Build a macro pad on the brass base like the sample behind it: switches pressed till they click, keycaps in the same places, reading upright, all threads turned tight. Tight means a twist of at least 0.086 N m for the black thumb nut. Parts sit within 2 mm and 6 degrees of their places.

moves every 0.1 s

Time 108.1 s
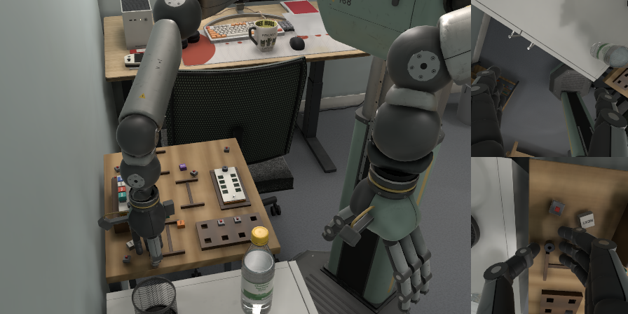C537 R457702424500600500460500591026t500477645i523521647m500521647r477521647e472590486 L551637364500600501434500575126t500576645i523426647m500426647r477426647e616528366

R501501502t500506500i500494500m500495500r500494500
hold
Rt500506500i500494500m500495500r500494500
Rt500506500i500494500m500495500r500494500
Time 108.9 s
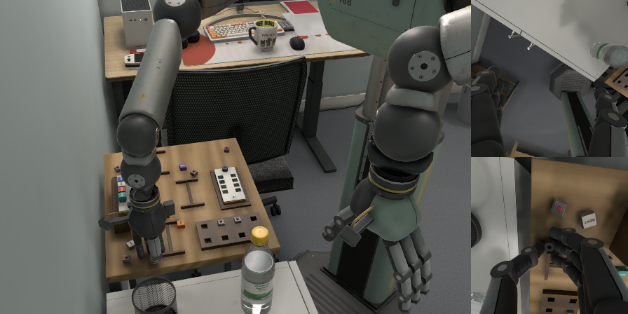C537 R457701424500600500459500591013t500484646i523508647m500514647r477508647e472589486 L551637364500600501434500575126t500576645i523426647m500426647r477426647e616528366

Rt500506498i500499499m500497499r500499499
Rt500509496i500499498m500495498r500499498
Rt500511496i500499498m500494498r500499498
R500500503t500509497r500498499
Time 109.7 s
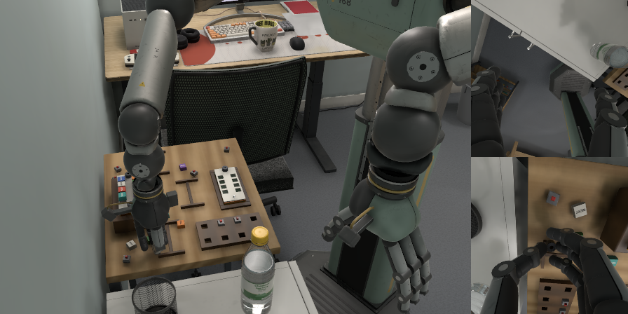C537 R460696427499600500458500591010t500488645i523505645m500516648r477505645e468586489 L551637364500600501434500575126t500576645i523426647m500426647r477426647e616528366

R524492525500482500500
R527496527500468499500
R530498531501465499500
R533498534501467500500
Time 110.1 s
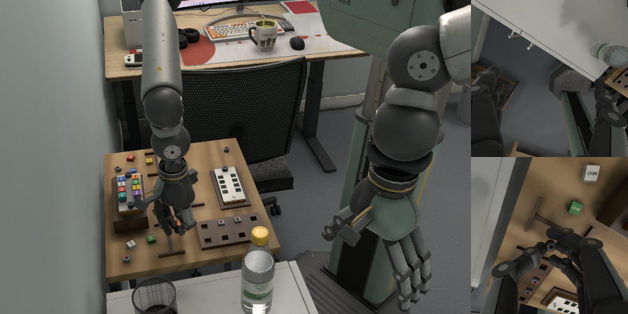C537 R472694439500600500424499565010t500488645i523505645m500516648r477505645e461582499 L551637364500600501434500575126t500576645i523426647m500426647r477426647e616528366

R535498536500469500500
R535497536500470499500
R535497536501471499500e494491512
R536498536501470500500e496493508
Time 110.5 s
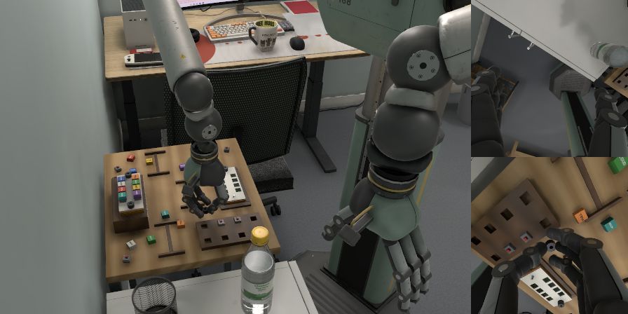C537 R487693455500600500403500524010t500488645i523505645m500516648r477505645e458578507 L551637364500600501434500575126t500576645i523426647m500426647r477426647e616528366

R535498535500470500500e497495507
R533499534500472499500t500505498m500489496
R528498529501476499500
R522498522501482500500
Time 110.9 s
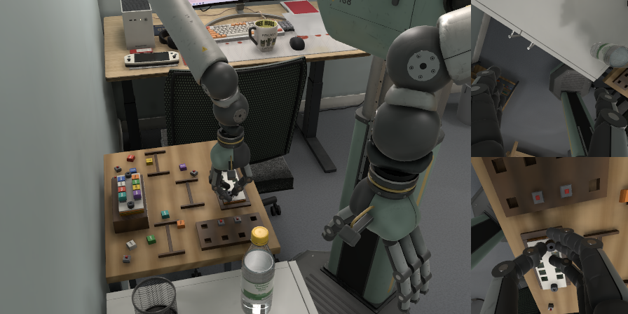C537 R500693468500600500401500485010t500488645i523505645m500516648r477505645e456577509 L551637364500600501434500575126t500576645i523426647m500426647r477426647e616528366

R512499512500490500500
hold
hold
hold
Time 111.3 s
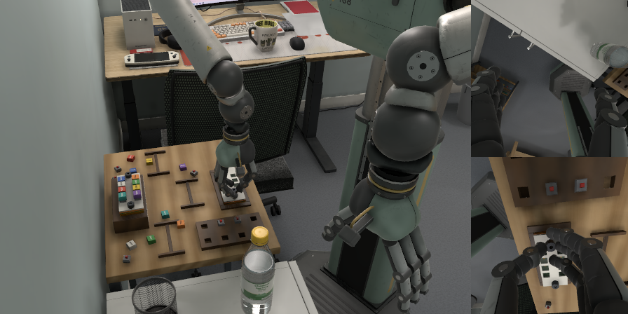C537 R502693470500600500402500479010t500488645i523505645m500516648r477505645e456577509 L551637364500600501434500575126t500576645i523426647m500426647r477426647e616528366

hold
R501504502
R501509503
R500509502
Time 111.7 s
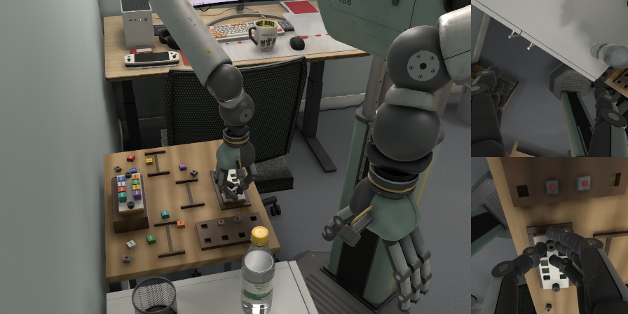C537 R502695470500600500402500480010t500488645i523505645m500515648r477505645e457578509 L551637364500600501434500575126t500576645i523426647m500426647r477426647e616528366

R500505501500500500500
hold
hold
hold
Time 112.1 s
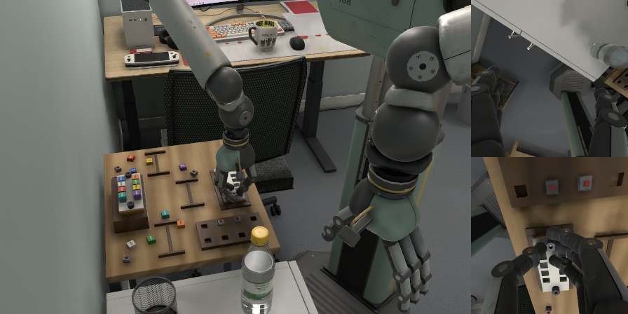C537 R502696470500600500402500479010t500487645i523505645m500515647r477505645e457579509 L551637364500600501434500575126t500576645i523426647m500426647r477426647e616528366

hold
hold
R500500501500516500500
R500500501500533500500
R500499501500545500500
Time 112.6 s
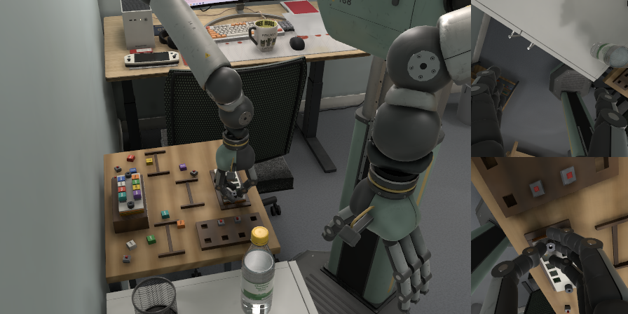C537 R502696470500600500401500512010t500487645i523505645m500515647r477505645e457581511 L551637364500600501434500575126t500576645i523426647m500426647r477426647e616528366

R500500502499552500500
R500500502499555500500e500510510
R500499502500556500500
R501500502500555500500
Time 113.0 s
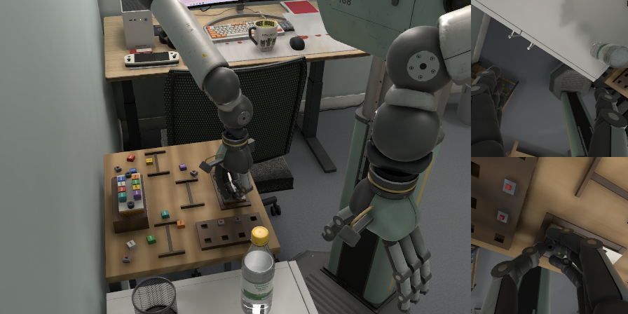C537 R502696470500600500441500581010t500486645i523505645m500514647r477505645e457585515 L551637364500600501434500575126t500576645i523426647m500426647r477426647e616528366

R501500502500555500500
R501500502500555500500
R501500502500556500500
R501500502500556500500e502509505
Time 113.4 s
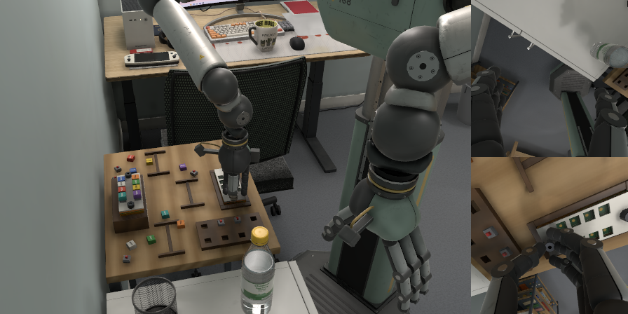C537 R502696470501600500520500598010t500486645i523505645m500514647r477505645e458591519 L551637364500600501434500575126t500576645i523426647m500426647r477426647e616528366

R501500502500556500500
R501499502500556501500
R501500503500555500500
R502500502500555500500
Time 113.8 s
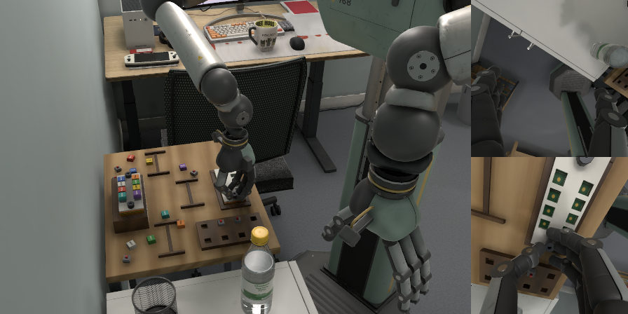C537 R502696470500600500586500552010t500485645i523505645m500513647r477505645e458595522 L551637364500600501434500575126t500576645i523426647m500426647r477426647e616528366

R502499502500556500500e503508504
R502500502500556500500
R502500502500555500500e501501499
R502500502500556500500e499497497
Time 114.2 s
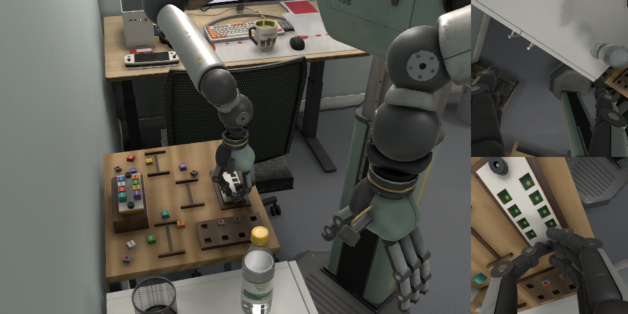C537 R502696470500600500596500471010t500485645i523505645m500513647r477505645e459598524 L551637364500600501434500575126t500576645i523426647m500426647r477426647e616528366

R502499502500556500500
R502499502500556500500e500499498
R502500502500555500500e499497497
R502500502500555500500
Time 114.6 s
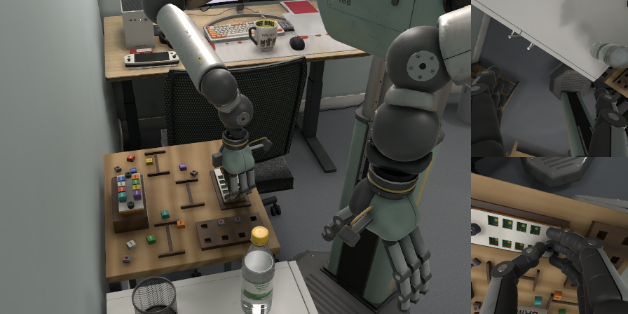C537 R502696470500600500543500410010t500486645i523505645m500514647r477505645e459597523 L551637364500600501434500575126t500576645i523426647m500426647r477426647e616528366

R502499502500555500500e500499498
R502499501500555501500
R502500501500554501500e501503500
R502500501499549500500
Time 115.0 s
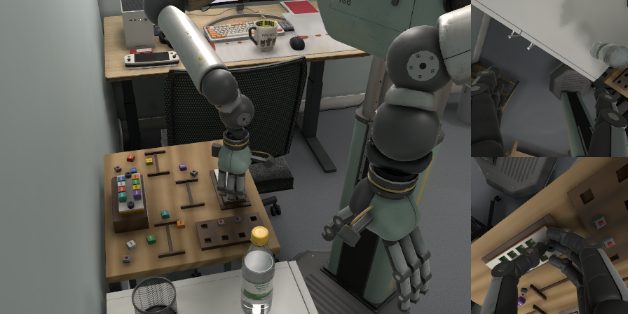C537 R502696470500600500464500407010t500487645i523505645m500515647r477505645e460598523 L551637364500600501434500575126t500576645i523426647m500426647r477426647e616528366

R501499501499540500500
R501499501500523500500
R501500501500508500500
hold
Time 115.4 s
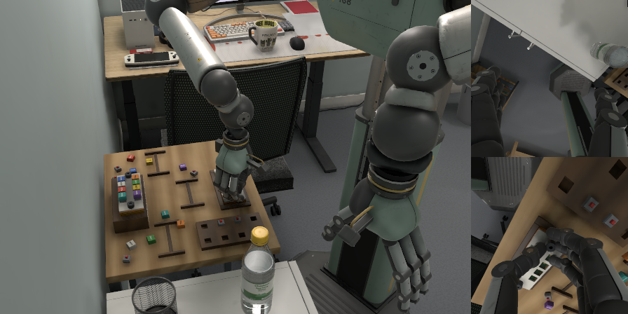C537 R502696470500600500438500421010t500487645i523505645m500515647r477505645e460600525 L551637364500600501434500575126t500576645i523426647m500426647r477426647e616528366

R501499501
Rt500504499m500492497
R501499501500498500500t500501500m500497499
R501499501500496500500t500499500m500501500
R501500501500490500500i500501500r500501500
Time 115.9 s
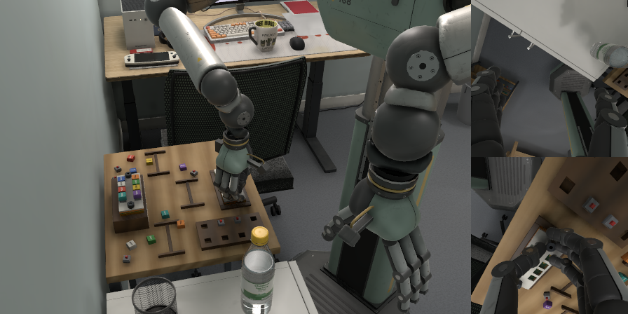C537 R502696470500600500441500419012t500486645i523505645m500516648r477505645e460600525 L551637364500600501434500575126t500576645i523426647m500426647r477426647e616528366

R501500501500481500500t500499500i500502500r500502500
R501498500500465500500t500498500m500501500e497492494
R501497500500452500500t500497500i500504500m500503500r500504500
R500498501500445500500t500494500i500509501m500505499r500509501
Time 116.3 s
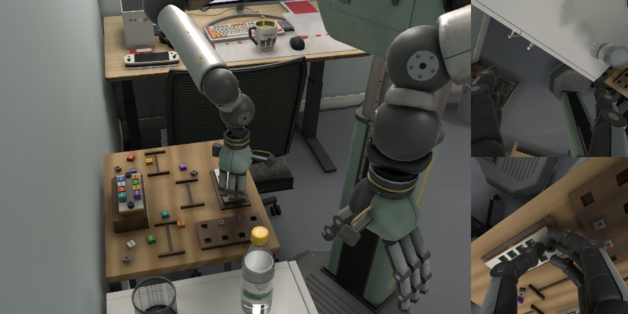C537 R502696470500600500485500401016t500485645i523507645m500518648r477507645e459597523 L551637364500600501434500575126t500576645i523426647m500426647r477426647e616528366

R500499501500443499500i500510501m500503499r500510501e497490494
R500500501500444500500t500497500i500508501m500500499r500509501
R500499501500444500500i500505501m500498500
R501499501500444500500e498489492
